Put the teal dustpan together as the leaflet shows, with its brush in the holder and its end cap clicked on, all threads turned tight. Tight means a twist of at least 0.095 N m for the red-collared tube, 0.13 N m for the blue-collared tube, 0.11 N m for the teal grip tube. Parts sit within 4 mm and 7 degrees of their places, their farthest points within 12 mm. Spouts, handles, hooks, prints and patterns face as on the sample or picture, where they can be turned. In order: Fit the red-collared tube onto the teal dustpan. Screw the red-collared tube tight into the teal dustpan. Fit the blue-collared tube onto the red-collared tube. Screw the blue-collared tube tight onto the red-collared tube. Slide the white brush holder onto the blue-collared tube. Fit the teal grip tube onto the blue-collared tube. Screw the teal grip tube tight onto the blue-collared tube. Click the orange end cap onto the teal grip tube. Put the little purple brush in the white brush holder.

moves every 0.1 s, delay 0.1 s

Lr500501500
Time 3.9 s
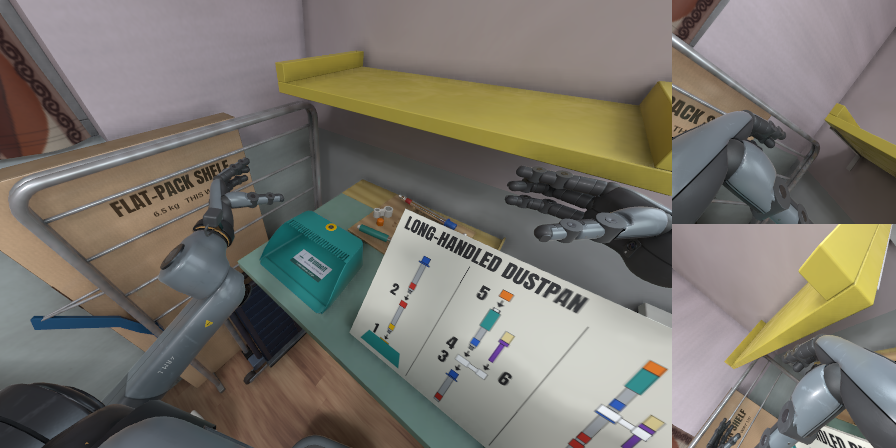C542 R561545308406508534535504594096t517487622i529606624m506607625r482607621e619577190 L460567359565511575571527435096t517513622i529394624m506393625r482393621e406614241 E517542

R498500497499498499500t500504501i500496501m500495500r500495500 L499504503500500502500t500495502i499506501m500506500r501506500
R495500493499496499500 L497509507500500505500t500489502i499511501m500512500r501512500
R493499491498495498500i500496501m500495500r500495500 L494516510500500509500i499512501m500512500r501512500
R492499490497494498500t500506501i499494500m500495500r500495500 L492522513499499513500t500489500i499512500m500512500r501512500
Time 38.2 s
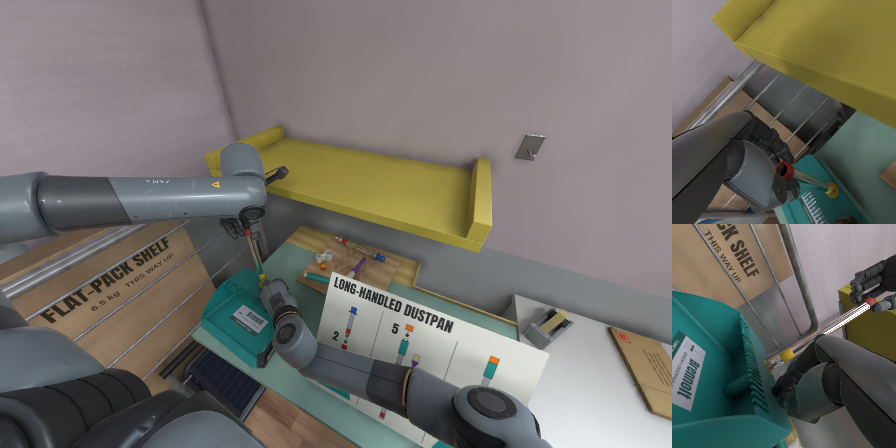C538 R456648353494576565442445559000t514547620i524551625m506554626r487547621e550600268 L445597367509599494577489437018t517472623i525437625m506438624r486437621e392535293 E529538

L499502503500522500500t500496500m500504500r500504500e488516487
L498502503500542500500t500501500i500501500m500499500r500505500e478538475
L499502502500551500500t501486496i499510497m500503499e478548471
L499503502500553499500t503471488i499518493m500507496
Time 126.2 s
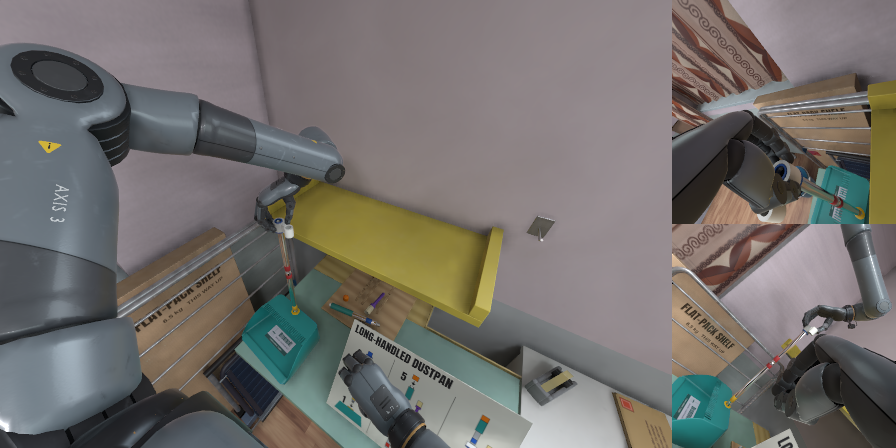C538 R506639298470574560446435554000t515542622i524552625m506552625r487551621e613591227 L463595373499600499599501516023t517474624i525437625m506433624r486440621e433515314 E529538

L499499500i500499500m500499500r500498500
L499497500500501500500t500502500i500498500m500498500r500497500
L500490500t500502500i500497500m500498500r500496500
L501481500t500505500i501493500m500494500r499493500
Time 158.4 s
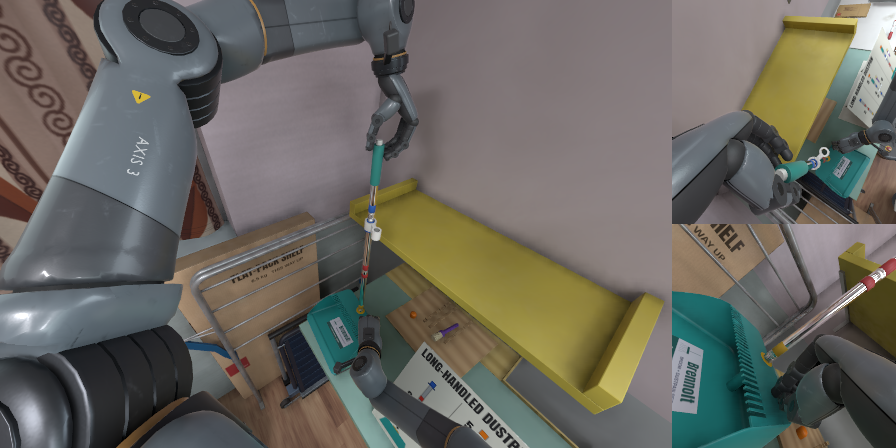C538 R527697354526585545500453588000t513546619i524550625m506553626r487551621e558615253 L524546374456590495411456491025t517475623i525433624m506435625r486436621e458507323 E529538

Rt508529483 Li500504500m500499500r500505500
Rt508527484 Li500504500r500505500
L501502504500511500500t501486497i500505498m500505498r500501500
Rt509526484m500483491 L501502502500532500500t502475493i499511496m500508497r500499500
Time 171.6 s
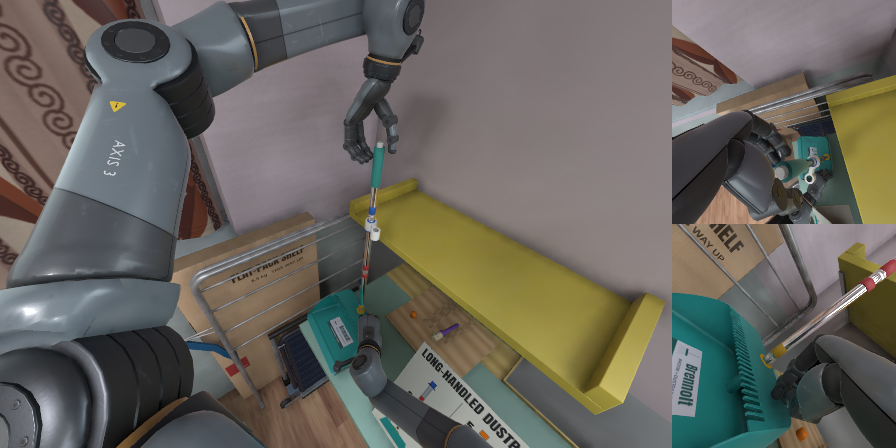C538 R527696354526585545500453588000t513551618i523547623m506556627r487551621e558614253 L523547374541590484584456469041t516482623i526425625m506425625r485425621e454510325 E529538

Rt504501499i500497500m500492497 L502502501500448500500
Rt503494501i500502501m500495498 L501502502499447500500
Rt502493502i500503501m500496499 L502503503499447500500
Rt502494502m500497499 L502504504499447501500
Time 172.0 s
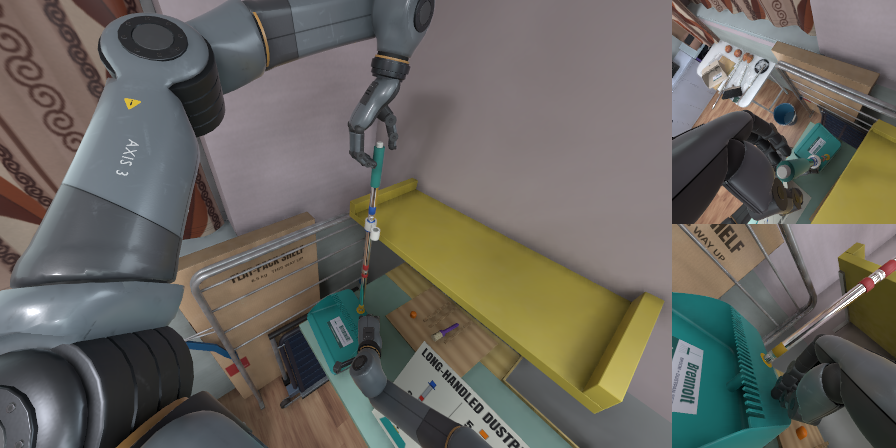C538 R527696354526586545500453589000t513546619i524548624m506554626r487551621e558615253 L523547374540590519581456538041t516482623i526425625m506425625r485425621e458510326 E529538

L503503504499448501500
Rt501496501i500504501 L504503503500448500500e507500500
Rt503507497i500498499m500495497 L504502504500447500500e505499499
Rt506521490i499489494m500490494 L504502505500447500500e504500500
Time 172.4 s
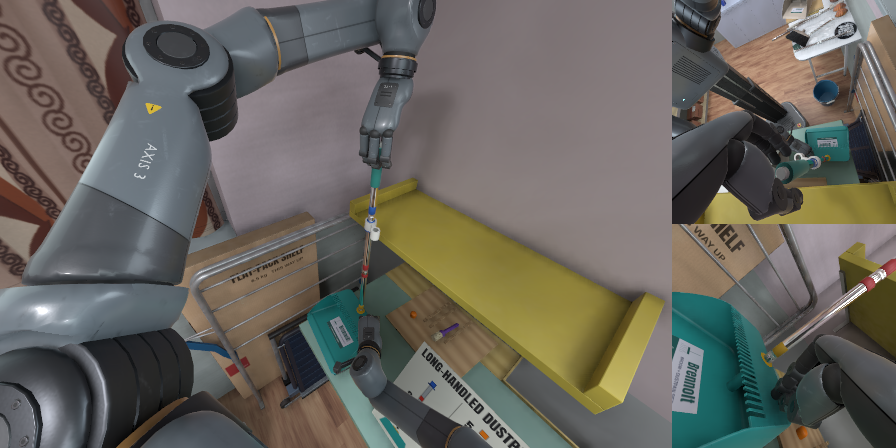C538 R527696354526586545500454589000t512545619i523547624m506554626r487551621e559615253 L523547373514590542530456585041t516482623i526425625m506425625r485425621e461511325 E529538

Rt508531483i499482489m500486492 L504503506499448500500
L504503506499448500500
Ri499483489 L504502506499448500500
Rm500483491 L504502506500448500500
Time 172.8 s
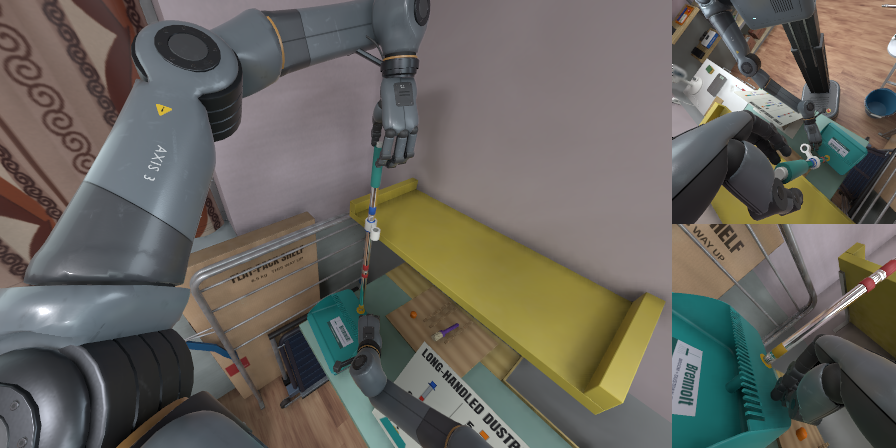C538 R527696354526585545500453588000t512551618i523545623m506556627r487551621e558614253 L524547373480590539460456581041t516482623i526425625m506425625r485425621e462511325 E529538

Rt509525485i499484491 L503501506500447500500
Rt509523486i499486492m500483491 L503501507500448500500e494492496
Rt507517490i499490495m500485492 L502502508500448500500e493491494
Rt505511494i499494497m500488494 L502502508500449500500e492491493
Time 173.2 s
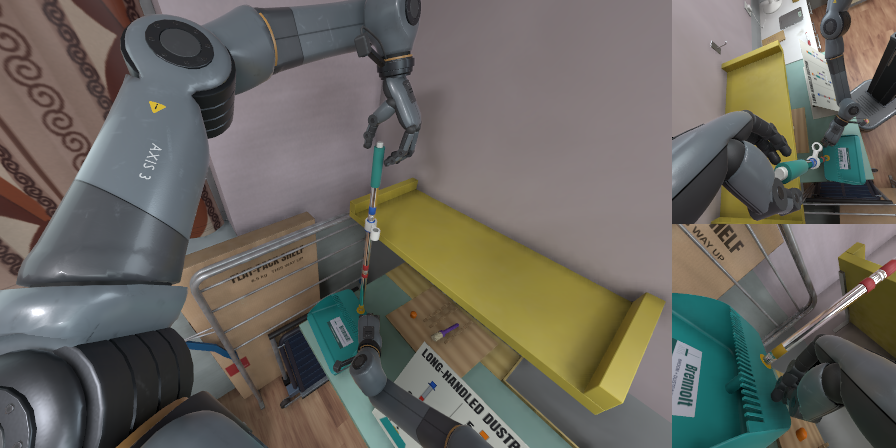C538 R527696355526585545500453588000t512552618i523544622m506557627r487551621e558614253 L524547374459590517418456536041t516482623i526425625m506425625r485425621e460510325 E529538

Rt504504498i500498500m500490496 L502502507499465499500
Rt503497501i500502502m500493497 L501502506499486499500
Rt502492503i500505503m500495499
Rt502493502
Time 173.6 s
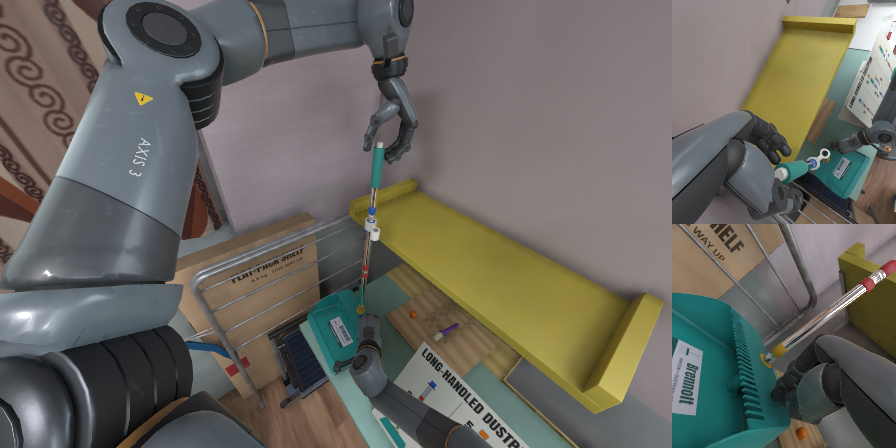C538 R527696354526586545500454589000t512548619i523545623m506555627r487551621e559615253 L524547374457590495411456491041t516482623i526425625m506425625r485425621e458507323 E529538

Ri500505502
Rt501495501m500497498
Ri500506502
Rt501495501 L500503508
Rm500498499
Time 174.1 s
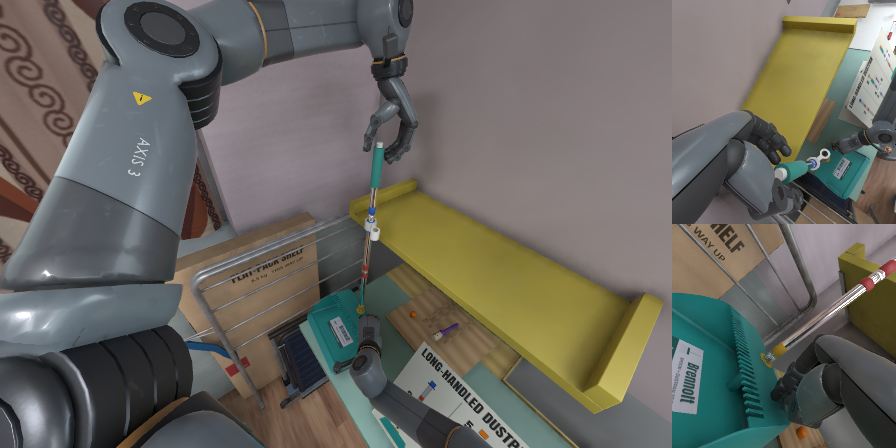C538 R527696354526586545499453589000t512546618i523545623m506554627r487551621e559615253 L524547374457590495410456491041t516482623i526425625m506425625r485425621e458507323 E529538

hold
Rt500495502i501507502
hold
Lt501497500i500503500m500504500r500503500
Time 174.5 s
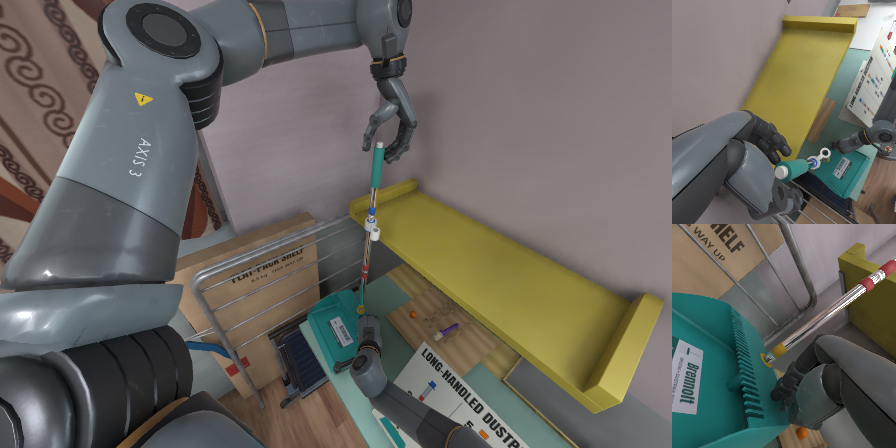C538 R527696354526585545499453588000t512546618i523546623m506554627r487551621e559615253 L524547375457590495410456491041t516482623i526425625m506425625r485425621e458507324 E529538

Rt500495501 L502504506500499501500t501495500i500505500m500505500r500505500
Rt500495501 Lm500505500r500505500
L502504506t500496500i500505500m500505500r500505500
L501503506500501500500t500497500i500505500m500505500r500505500
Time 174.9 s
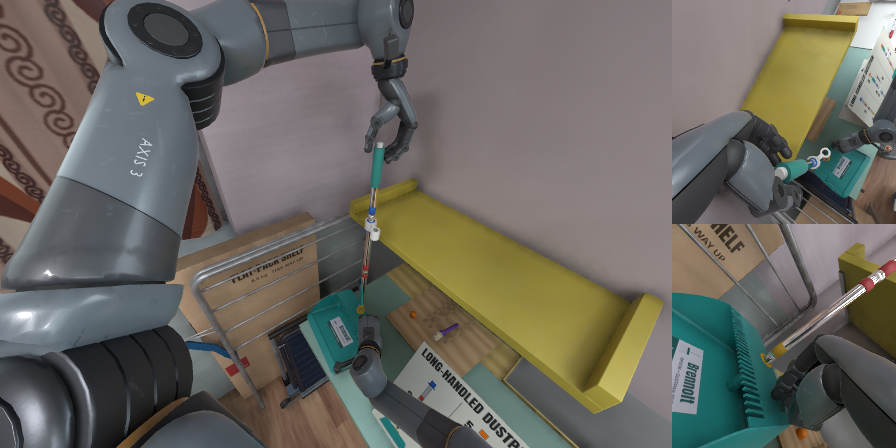C538 R527696354526586545499453589000t511544618i523547623m506554626r487551621e559615253 L524548374456590495411456490031t517478623i526429625m506430625r485430621e459507324 E529538

Lt500497500i500505500m500505500r500505500
Rt500497501 Lt500497500i500505500m500505500r500505500
L501503507t500497500i500505500m500505500r500505500
Lt500501500i500501500m500501500r501506500
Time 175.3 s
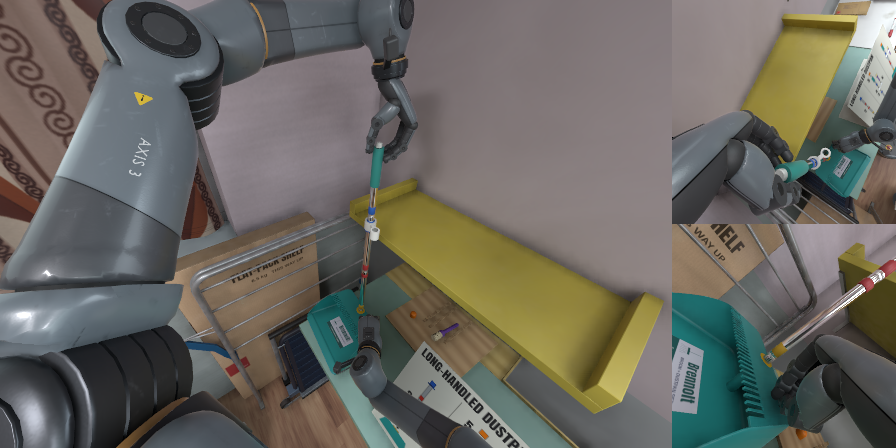C538 R527696354526586545499453589000t511542618i524547623m506553626r487551621e559615253 L524548374456590496411456491024t517475623i525435625m506435625r486436621e458507324 E529538

Rm500498499 Lt501484496i499508497m500505497
L501503506499505500500t503468489i499516494m500509496r500502500
L500503505499523500500t505460482i498521491m500513494
L500503503499541501500m500514494
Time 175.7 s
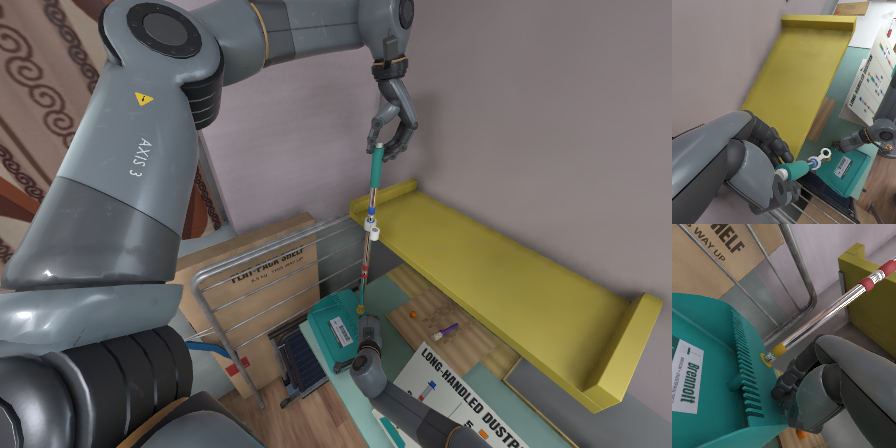C538 R527696354525586545499453589000t511541619i524547623m506553626r487551621e559615253 L524548374456590499410456497020t517472623i525436624m506434625r486441621e459508324 E529538

Rt500499501 L500504503499549501500i498523491m500517493r500501500
Rm500498499 L499504504499551501500
Rt500500501i500505502 L498504504500551502500
Ri500504502 L498504505500550502500
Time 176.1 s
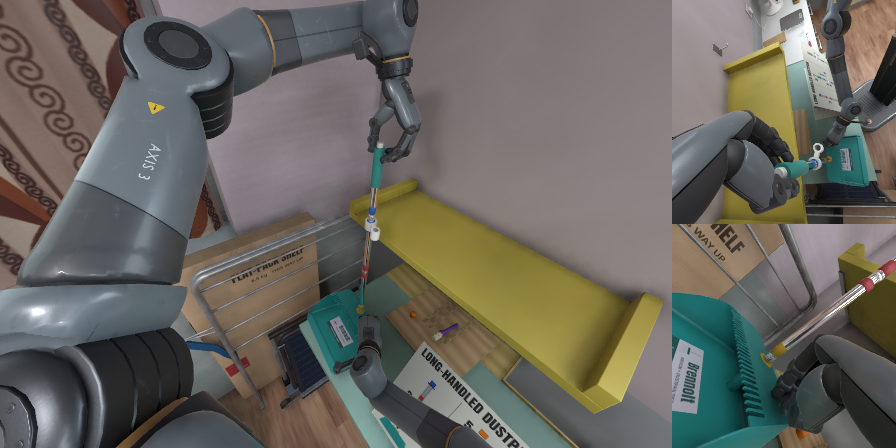C538 R527696354525586545499453589000t511541619i524547623m506553626r487551621e559615253 L524548374468590528431457559019t517471623i525436624m506434625r486442621e460511326 E529538

L498504505500550502500e507500499
Rt502508498i500499500m500496498 L498504506501550502500
Rt505522491i499490495m500491495 L498504507501550502500
Rt508534482i499482490m500487492 L498504507501551501500
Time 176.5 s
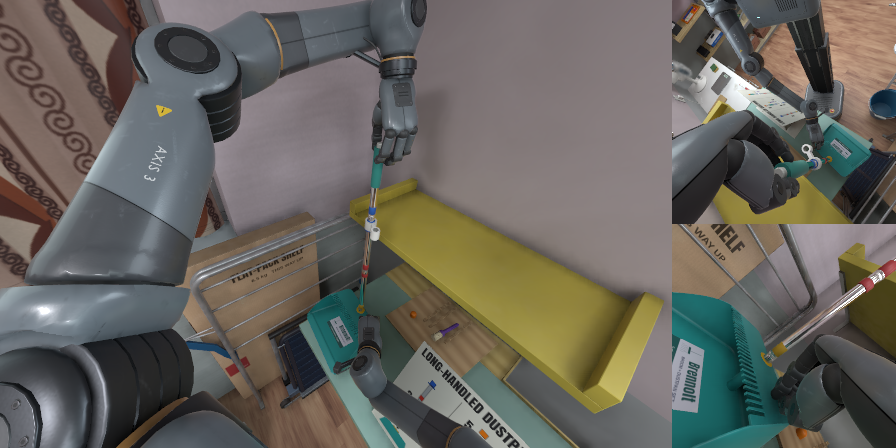C538 R527696354526586545499454589000t511543619i523547624m506553626r487551621e559615253 L523547374492590542482457589019t517471623i525436624m506434625r486442621e462512326 E529538

Ri499482489m500486492 L498504508502551501500
Rt509528484m500484491 L498504508502550500500
L500504508502550500500e494495497
R504514498 L501504508502550500500e493495497
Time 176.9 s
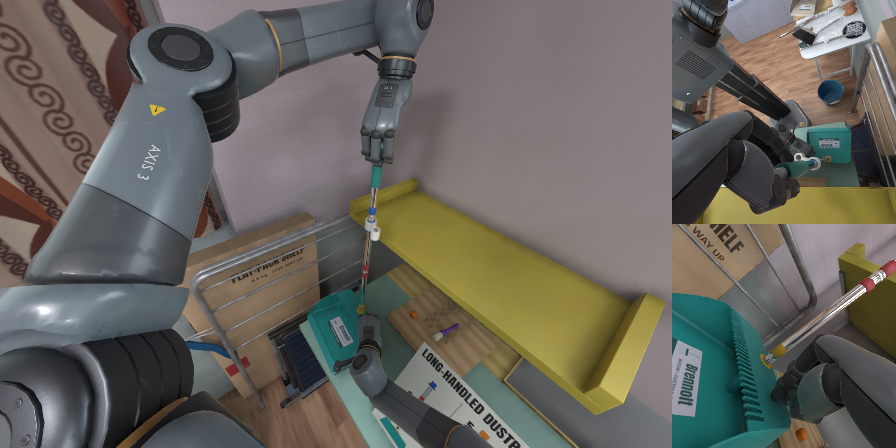C538 R527696355526585545500453588000t511552618i523544622m506557627r487551621e559614253 L523548374527590533556457571019t517471623i525436624m506434625r486442621e460511325 E529538

L501504508502550500500e491496498
Rt509524485 L502504509501550499500e489497498
Rt508518490i499488494m500484492 L502504510501551498500
Rt507512494i499492496m500486493 L502504509501551498500
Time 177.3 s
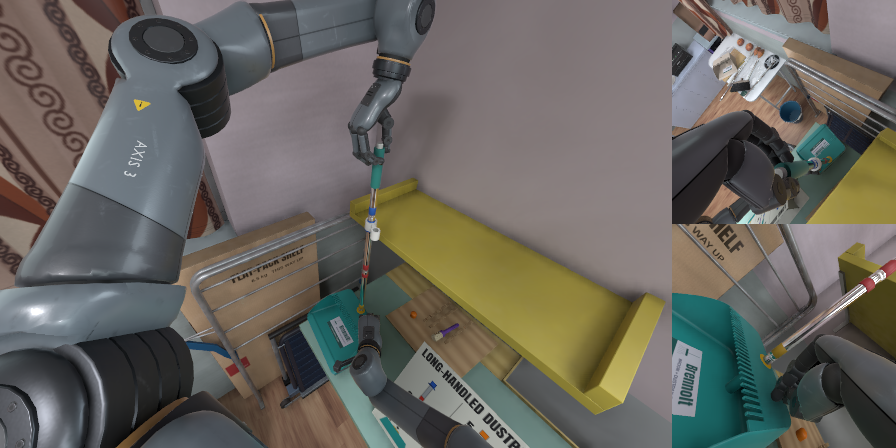C538 R527696355526585545500453588000t512552618i523545622m506557627r487551621e558614253 L523548374542591505590458513019t517471623i525436624m506434625r486442621e457510325 E529538

R505514498t506505498i500496499m500489495 L503503509501550498500
Rt505498500i500500501m500491496 L504503509501546498500
Rt503491503i500504502m500494498 L504503507500528498500t501464483
R504514501m500495498 L502504506
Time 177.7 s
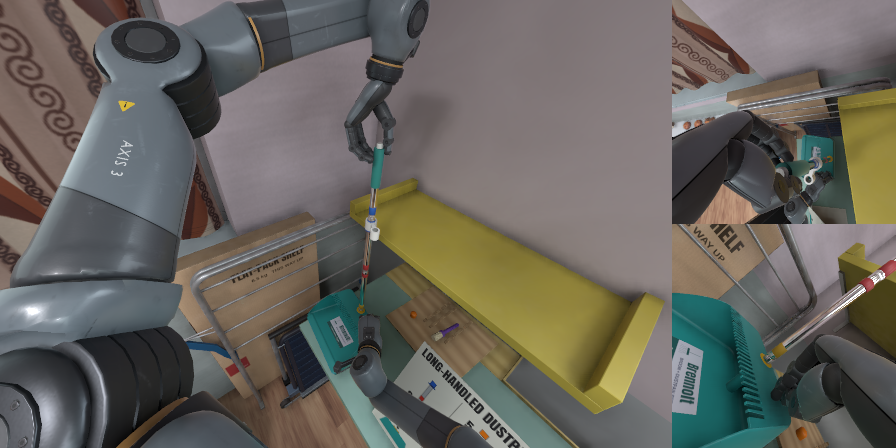C538 R527696354526585545500453588000t512549619i523546623m506556627r487551621e559615253 L523548375535591477578458453018t523471623i525436625m506437625r486442621e455511326 E529538

Rt503494502i500504501 Lt496463483i498524490m500512494
hold
Rt502494501i500505501 Lt497473490i499517494m500509496
L503504506500499497500t498492498i500505499m500503499
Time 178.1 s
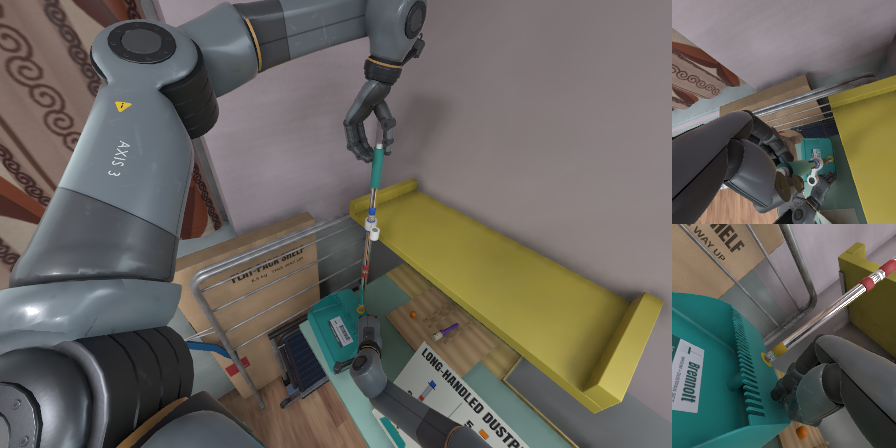C538 R527696354526585545500453588000t512547619i523546623m506555627r487551621e558615253 L523548375534591476577458452018t524471623i525436625m506438624r486442621e454511326 E529538

L503503506500497497500t500501500i500499500m500499500r500499500
Rt501495502m500497499 L502503506500497498500t500501500i500499500m500498500r500498500
Rt501495502i501506502 L502503506500498498500t500501500i500498500m500497500r500497500
Lt500501499i500498500m500497500r500497500
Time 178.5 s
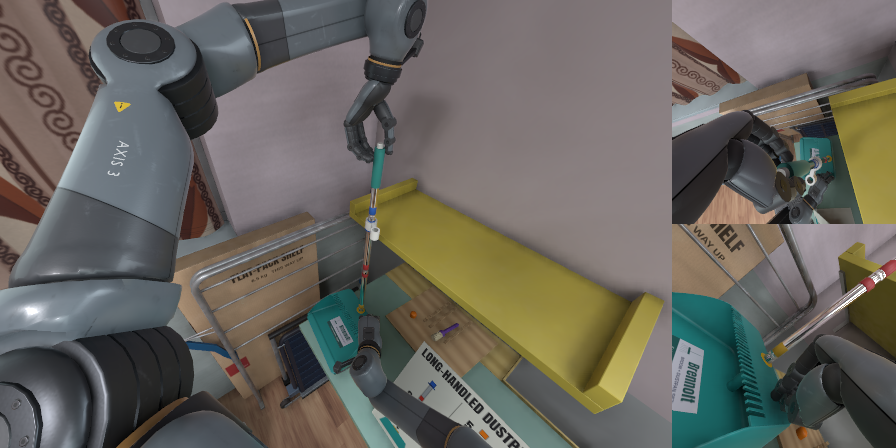C538 R527696354526585545500453588000t512546618i523545623m506555627r487551621e558615253 L523548375537590478578457454022t524474623i525434625m506437624r486440621e453511325 E529538

R504512500i501507503 L502500506t498505500i501494500m500493500r499492500
R503509500 L503491507500501501500t495510500i501489499m500489500r499490500
R502504500t500494501 L503483507501501502500t495507501i501492500r499489500
R500494501499500500500 L500481503499499499500t495504500r499491500
